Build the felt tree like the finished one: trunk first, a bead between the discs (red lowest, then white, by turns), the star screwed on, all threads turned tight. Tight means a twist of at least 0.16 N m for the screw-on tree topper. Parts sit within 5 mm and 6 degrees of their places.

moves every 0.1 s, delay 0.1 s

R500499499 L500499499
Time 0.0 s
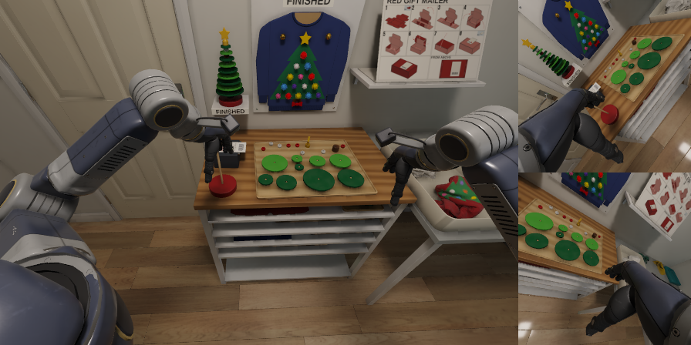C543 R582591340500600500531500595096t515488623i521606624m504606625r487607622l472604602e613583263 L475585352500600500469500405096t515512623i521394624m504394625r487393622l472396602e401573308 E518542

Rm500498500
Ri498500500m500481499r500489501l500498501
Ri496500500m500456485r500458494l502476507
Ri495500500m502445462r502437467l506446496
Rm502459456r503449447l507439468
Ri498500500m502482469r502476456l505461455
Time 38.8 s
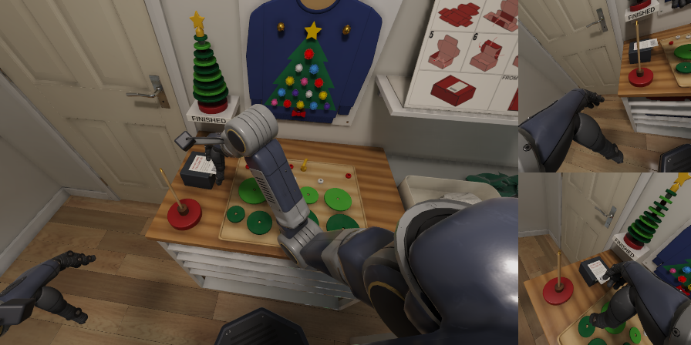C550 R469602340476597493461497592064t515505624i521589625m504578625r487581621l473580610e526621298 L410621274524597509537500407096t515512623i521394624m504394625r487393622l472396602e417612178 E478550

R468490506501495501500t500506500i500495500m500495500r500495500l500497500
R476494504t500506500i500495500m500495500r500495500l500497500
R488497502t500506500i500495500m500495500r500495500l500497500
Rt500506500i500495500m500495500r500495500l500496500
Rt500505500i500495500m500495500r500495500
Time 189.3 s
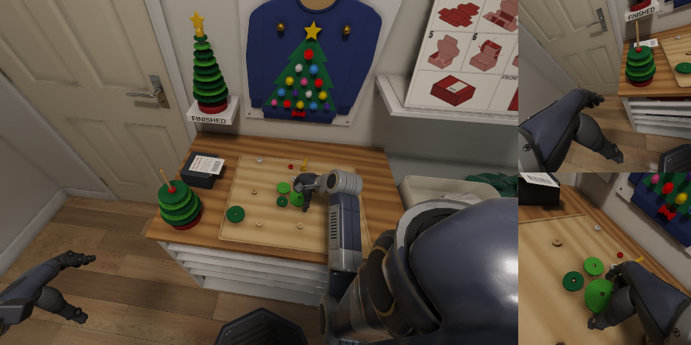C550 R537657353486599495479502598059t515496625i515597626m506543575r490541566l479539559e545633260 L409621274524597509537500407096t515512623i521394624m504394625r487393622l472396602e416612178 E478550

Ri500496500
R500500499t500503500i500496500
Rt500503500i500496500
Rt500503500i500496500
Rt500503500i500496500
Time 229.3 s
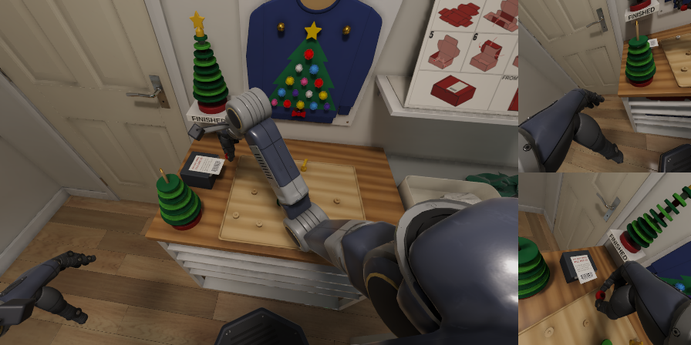C550 R475607357497600499454500589008t515529625i515561626m507545565r490541558l478542552e528616306 L410621274524597509537500407096t515512623i521394624m504394625r487393622l472396602e417612178 E478550

R459479474e472481508
R458481474e472480506
R459484475
R467489479
R478494485500500501500
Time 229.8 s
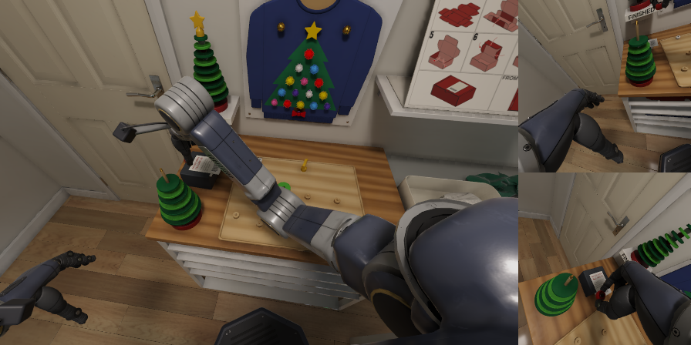C550 R452596343497600499454500589008t515529625i515561626m507545565r490541558l478542552e512606309 L410621274524597509537500407096t515512623i521394624m504394625r487393622l472396602e417612178 E478550

R490497492
hold
hold
hold
hold
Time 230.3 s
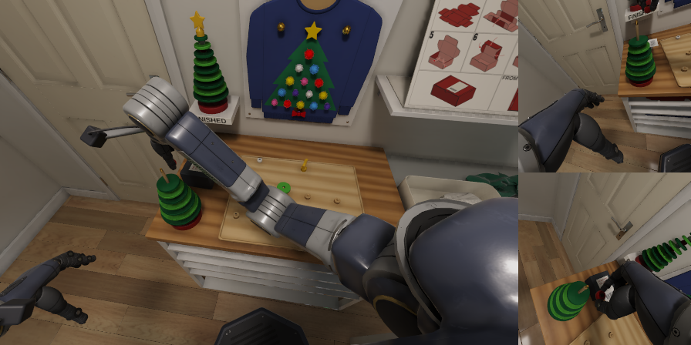C550 R445595339497600499454500589008t515529625i515561626m507545565r490541558l478542552e508603308 L410621274524597509537500407096t515512623i521394624m504394625r487393622l472396602e417612178 E478550

hold
hold
hold
R502500500
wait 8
R488500497
R476501496
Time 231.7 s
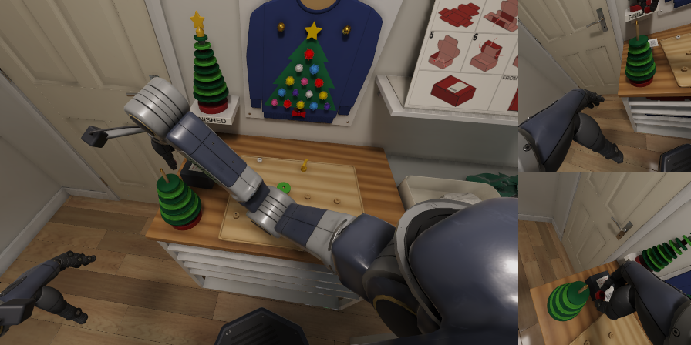C550 R445595340497600498454500589008t515529625i515561626m507545565r490541558l478542552e508604308 L410621274524597509537500407096t515512623i521394624m504394625r487393622l472396602e417612178 E478550

R481502496
R492503498
R499505499
R502506499
R502504499
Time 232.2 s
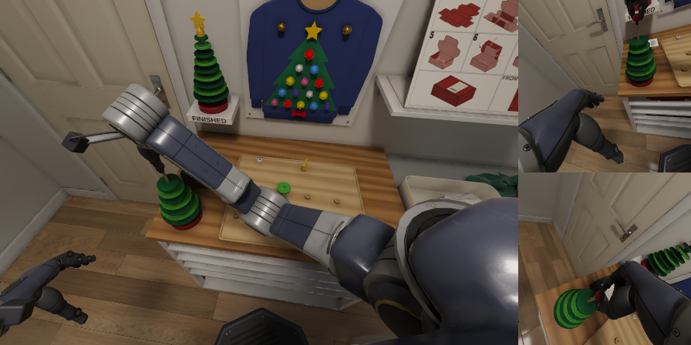C550 R438597338497600498454500589008t515529625i515561626m507545565r490541558l478542552e505602307 L410621274524597509537500407096t515512623i521394624m504394625r487393622l472396602e417612178 E478550

hold
hold
hold
R502501500
R502503500
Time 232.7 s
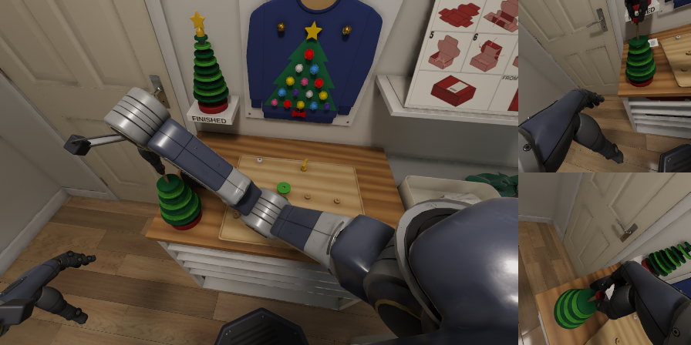C550 R437598338497600499454500589008t515529625i515561626m507545565r490541558l478542552e505603306 L410621274524597509537500407096t515512623i521394624m504394625r487393622l472396602e417612178 E478550

R501505500
R501506499
R501504499
hold
hold
R501499499
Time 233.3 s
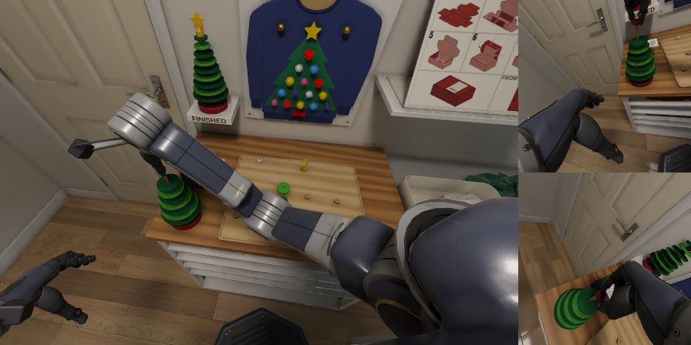C550 R437600339496600499454499589008t515530624i515561626m507545565r490541558l478542552e506604306 L410621274524597509537500407096t515512623i521394624m504394625r487393622l472396602e417612178 E478550

R501497499
R501497499
hold
R502501499
R502504499
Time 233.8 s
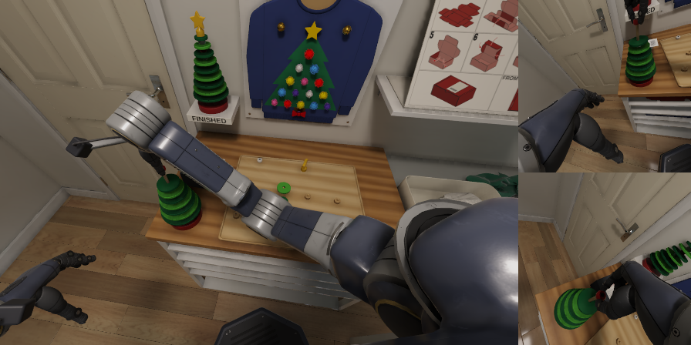C550 R437600338497600498454500589008t515530624i515561626m507545565r490541558l478542552e506603306 L410621274524597509537500407096t515512623i521394624m504394625r487393622l472396602e417612178 E478550

hold
hold
hold
R502504500498500504500
R503510500496500508500
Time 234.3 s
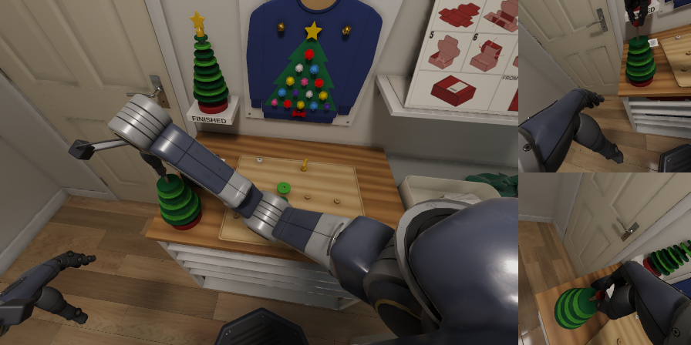C550 R437601338496600498454500589008t515530624i515561626m507545565r490541557l478542552e506604305 L410621274524597509537500407096t515512623i521394624m504394625r487393622l472396602e417612178 E478550

R504514501495500510500
R504517501494500511500
R503518500496500507500
R502517500
R502510500
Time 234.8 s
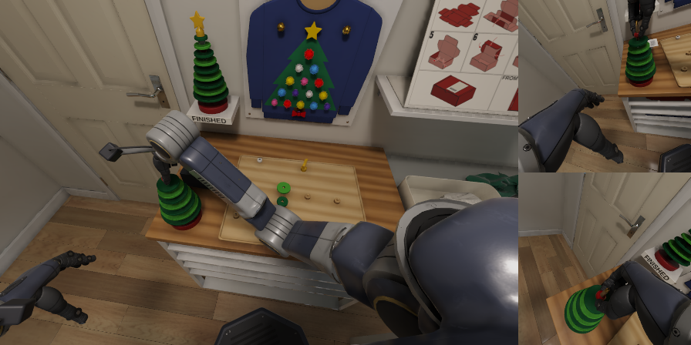C550 R437610338481598490454500589008t516530624i515561626m507545565r490541558l478542552e513613301 L410621274524597509537500407096t515512623i521394624m504394625r487393622l472396602e417612178 E478550

hold
Rt499508498r500501500
hold
hold
hold
